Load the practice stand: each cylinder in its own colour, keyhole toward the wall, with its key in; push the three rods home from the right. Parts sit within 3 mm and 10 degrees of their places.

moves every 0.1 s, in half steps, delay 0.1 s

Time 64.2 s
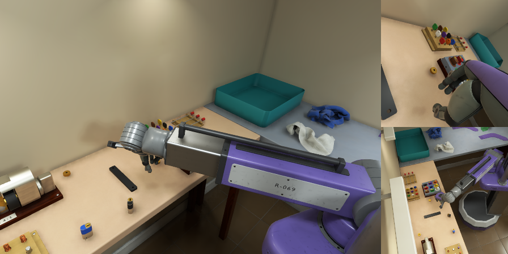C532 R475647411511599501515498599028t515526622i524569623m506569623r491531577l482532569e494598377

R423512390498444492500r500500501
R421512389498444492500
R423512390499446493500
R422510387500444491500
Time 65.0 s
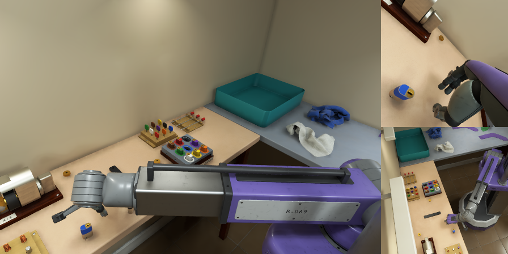C532 R445652367520597515442500582028t515526622i524569623m506569623r491531578l482532570e480602341

R463504446501472498500
R480502473500486500500
hold
hold
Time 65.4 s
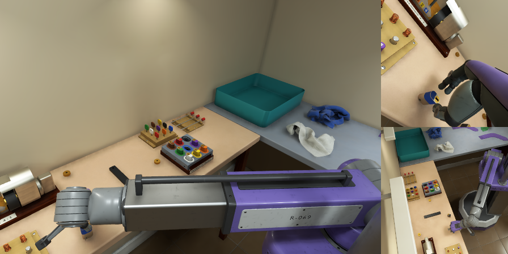C532 R440653360519597518433500574028t515526622i524569623m506569623r491531578l482532570e477603336

R502498501
R502498501500500500500
R502506501500504500500t500504500i500497500m500497500
R501520503500512500500t500505500i500495500m500496500
R500528504500514500500t500505500m500496500
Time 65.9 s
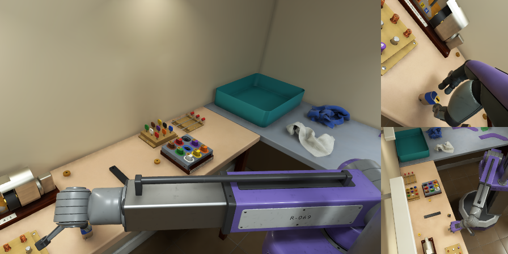C532 R440654360519597517434500575025t515528622i524568623m506567623r491531578l482532570e476604336

R503528504t500504500i500495500m500496500
R504518502t500504500i500495499m500496500
R502508501t500504500i500495499m500496500
Rt500504500i500501500m500496500
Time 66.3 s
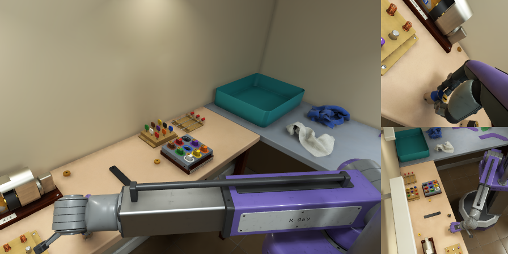C532 R440659361520597516438500578015t515532622i524562623m506562623r491531578l482532570e475608336

Rt500501499m500501500
Rt501507497i499499500m500498499r500499498l500500499
Rt501512495i499495499m500495497r500499496l501499497
Rt501514495i499493499m500492497l502499496
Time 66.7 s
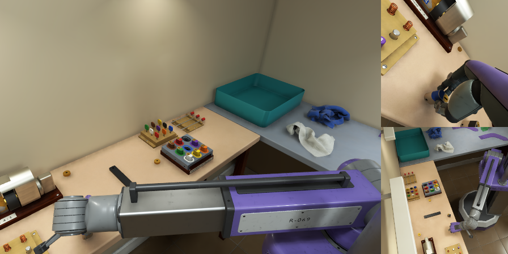C532 R440659361520597516438500578014t515534621i523563623m506562623r492531578l482532570e475608336

Ri499493498r500499496l502500496
Rm499492497r500499496l502500496
Rr500499496l501499496
Rt501513495r500499496l501499496
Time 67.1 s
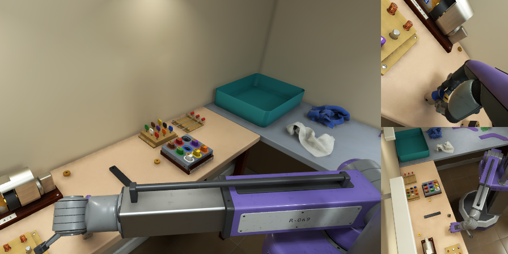C532 R440659361520597516438500578012t515534621i523562622m506561622r492530573l483531564e475608336

Rr500499496l501499496
R501498503
Rr500499496l500500497
hold
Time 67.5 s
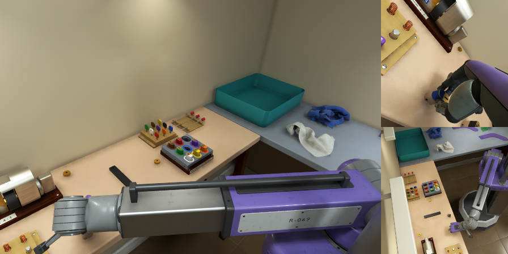C532 R440659361520597516438500578012t515535621i523562622m506561622r492528568l484530559e475608336

Rr500499496
Rr500500496l500501499
R502492501
R504470505500498500500
R512448516500494500500
R539444549500476500500r500501498l501500500
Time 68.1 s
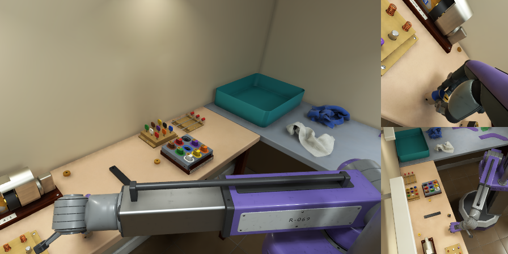C532 R440656361520597516437500578012t515535621i523562622m506561622r492528565l483531557e476604337

R565452585500458500500
R584466609499446502500
R587478616499442502500
R588484618500440500500
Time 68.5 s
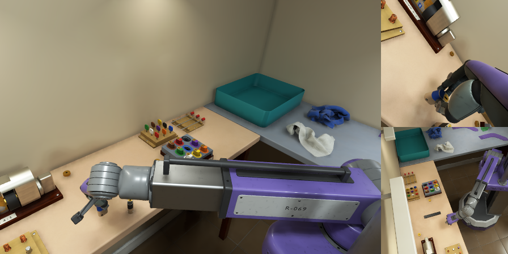C532 R453647378515597521417500556012t515535621i523562622m506561622r492529564l483531556e499598358

R590484619502440501500
R590486619502440501500
R590486619502440501500
R589484621503440499500
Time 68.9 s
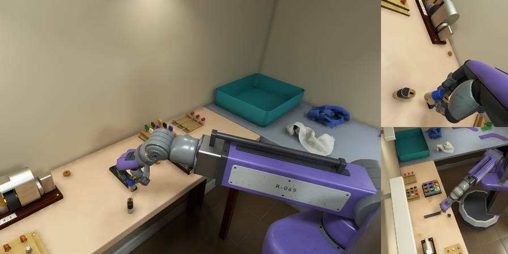C532 R470645402504597525402500518012t515535621i523562622m506561622r492529564l483531556e523596384

R589484621501440498500
R588484618500440500500
R590484619500440500500
R588486618500440500500
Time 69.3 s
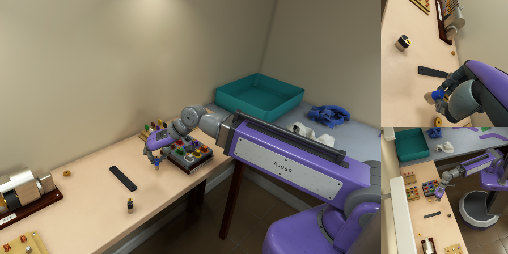C532 R487642426494597525403500477012t515535621i523562622m506561622r492529564l483531556e539594412

R587486620501440498500
R586494618501440498500t500512496
R581502610501444498500
R558522577501460498500
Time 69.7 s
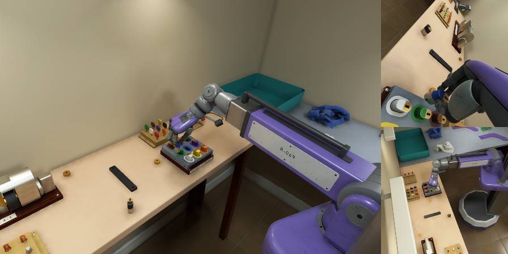C532 R505640450483596521420499440012t515534621i523562622m506561622r492529564l483531556e549593443

R533534543499476497500
R515528515
hold
R501500498501500498500
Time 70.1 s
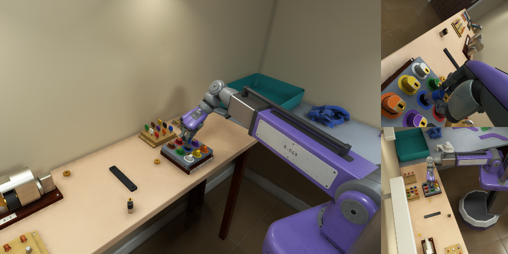C532 R511646459481597518430499428012t515534621i523562622m506561622r492529564l483531556e551597451

hold
hold
hold
hold
R504498497
